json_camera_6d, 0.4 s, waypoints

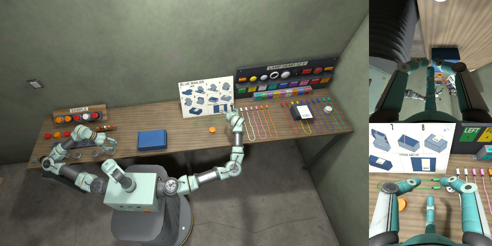R 325 -67 1474, -1 -28 96, 93 36 11, 46, tips 0 -31 147, 27 15 146, -27 15 146. L -501 153 1440, 62 41 67, -44 -53 72, 9, tips 0 13 146, 11 -6 146, -11 -6 146. Base. Camera 2238, -10 -54 -83
{"right": {"position": [0.325, -0.067, 1.474], "rotation": [0.372, -0.891, -0.260, 0.928, 0.355, 0.110], "gripper": 0.046, "thumb": [0.000, -0.031, 0.147], "index": [0.027, 0.015, 0.146], "middle": [-0.027, 0.015, 0.146]}, "left": {"position": [-0.501, 0.153, 1.440], "rotation": [-0.656, 0.739, 0.150, -0.436, -0.534, 0.724], "gripper": 0.009, "thumb": [0.000, 0.013, 0.146], "index": [0.011, -0.006, 0.146], "middle": [-0.011, -0.006, 0.146]}, "base": [0.000, 0.000, 0.000]}

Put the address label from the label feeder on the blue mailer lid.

{"right": {"position": [0.326, -0.067, 1.474], "rotation": [0.374, -0.891, -0.259, 0.927, 0.357, 0.112], "gripper": 0.046, "thumb": [0.000, -0.031, 0.147], "index": [0.027, 0.015, 0.146], "middle": [-0.027, 0.015, 0.146]}, "left": {"position": [-0.499, 0.152, 1.440], "rotation": [-0.658, 0.738, 0.148, -0.437, -0.535, 0.723], "gripper": 0.009, "thumb": [0.000, 0.012, 0.146], "index": [0.012, -0.007, 0.146], "middle": [-0.011, -0.006, 0.147]}, "base": [0.003, -0.052, -0.002]}
